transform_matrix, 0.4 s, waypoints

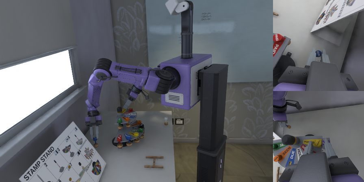R 421 139 213, 48 34 -81, 57 -82 0, 39. L 437 416 111, -41 42 -81, 71 70 1, 20. Base. Camera -434 1085 730, 59 -74 -31, -79 -60 -7
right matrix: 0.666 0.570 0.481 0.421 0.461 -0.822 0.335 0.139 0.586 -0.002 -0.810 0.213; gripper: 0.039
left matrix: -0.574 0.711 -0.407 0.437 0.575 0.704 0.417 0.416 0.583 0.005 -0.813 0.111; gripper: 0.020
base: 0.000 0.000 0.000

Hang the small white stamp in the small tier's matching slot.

right matrix: 0.414 0.860 0.299 0.391 0.696 -0.511 0.505 0.063 0.586 -0.001 -0.810 0.228; gripper: 0.042
left matrix: -0.631 0.626 -0.458 0.337 0.505 0.780 0.370 0.378 0.589 0.002 -0.808 0.195; gripper: 0.000
